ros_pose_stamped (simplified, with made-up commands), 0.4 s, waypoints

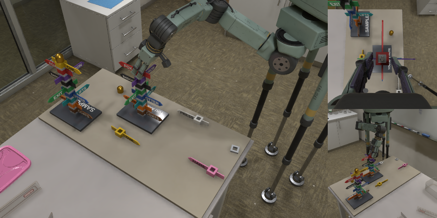R 800 -176 1043, 22 -38 -90, -87 -50 0, 48. Base. Camera 1128 726 1802, -30 -63 -72, -90 43 0
pose: {position: {x: 0.7997, y: -0.1764, z: 1.0428}, orientation: {x: 0.843, y: -0.488, z: 0.195, w: 0.115}}
gripper: {position: 0.0482}
base: {forward: 0.0000, left: 0.0000, turn_left: 0.000}

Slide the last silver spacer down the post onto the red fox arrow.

pose: {position: {x: 0.7951, y: -0.1681, z: 1.0577}, orientation: {x: 0.844, y: -0.487, z: 0.195, w: 0.114}}
